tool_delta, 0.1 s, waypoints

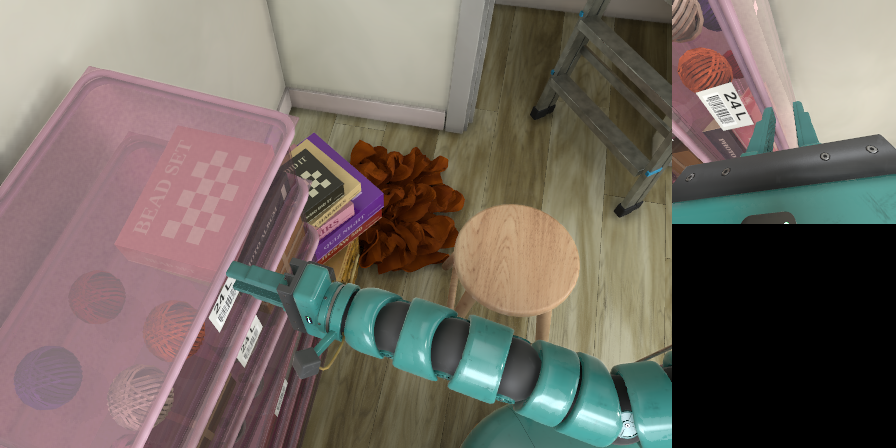R -176 698 317, -93 7 37, -4 -100 8, 24. Camera 1773, -7 87 49, 100 8 0

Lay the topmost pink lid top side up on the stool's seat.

R508484500493505493500
